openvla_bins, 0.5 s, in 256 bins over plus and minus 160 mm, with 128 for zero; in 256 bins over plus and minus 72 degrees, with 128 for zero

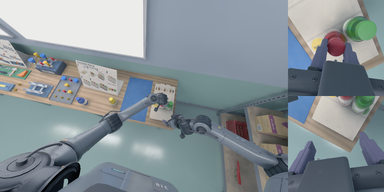R 198 170 727, -17 2 99, 89 -42 16, 94. L 176 56 867, 24 15 96, 64 72 -27, 35. Base. Head 15 69. Camera 970, 0 -36 -93

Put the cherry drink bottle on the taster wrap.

128 128 128 128 128 128 255 128 128 128 128 128 128 143 128 128 128 128 128
